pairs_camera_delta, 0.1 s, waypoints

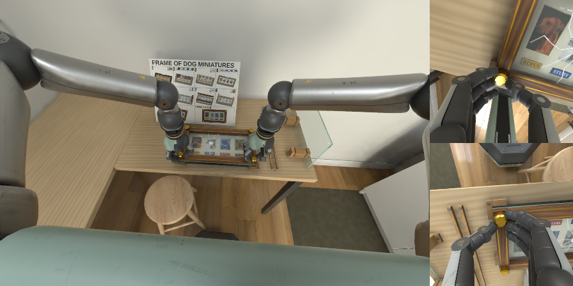R 167 54 685, -4 58 81, -100 -7 0, 13, tips 0 -16 143, 23 15 146, 0 15 146, -23 15 146. L -144 54 685, -3 59 81, 99 -11 11, 15, tips 0 15 143, 23 -14 145, 0 -18 147, -23 -11 145. Base. Head 4 54. Camera 647, 0 -58 -82

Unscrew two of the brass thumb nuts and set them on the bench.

R: position x=-7 y=+2 z=-1 rotation rx=+0.6 ry=-22.3 rz=-31.4 grip=-12 thumb thumb_x=+0 thumb_y=+7 thumb_z=-2 index index_x=+0 index_y=-7 index_z=-2 middle middle_x=+0 middle_y=-4 middle_z=-1 ring ring_x=+0 ring_y=-3 ring_z=+0 | L: position x=+4 y=-3 z=+1 rotation rx=-0.1 ry=-22.3 rz=-31.5 grip=-14 thumb thumb_x=+0 thumb_y=-8 thumb_z=-2 index index_x=+0 index_y=+4 index_z=-1 middle middle_x=+0 middle_y=+10 middle_z=-3 ring ring_x=+0 ring_y=+1 ring_z=+0 | base forward=+0 left=+0 turn_left=+0.0 | head pan=-1.1 tilt=-0.4
